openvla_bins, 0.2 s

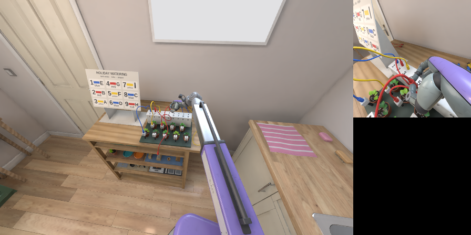R -52 -48 911, -66 71 24, -28 -53 80, 0, tips 16 38 103, 19 59 103, 7 32 69, -8 29 64, -17 31 56. Base. Head 18 43. Camera 1686, 0 -74 -68

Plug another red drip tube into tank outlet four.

124 127 150 128 126 129 0 128 128 128 128 128 128 128 128 128 128 128 128 128 128 128 128 128 128 128 128
